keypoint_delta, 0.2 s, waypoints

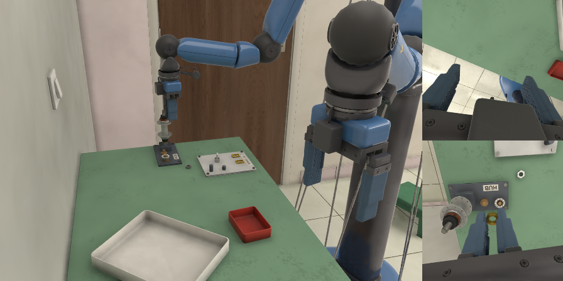R -132 465 1218, 0 100 1, 36 1 -93, 16. L 181 304 484, 0 100 0, -48 0 88, 94. Base. Camera 631, 0 42 91, 100 0 0

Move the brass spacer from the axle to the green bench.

R520540461512500484488500512 L499500500 B499500500
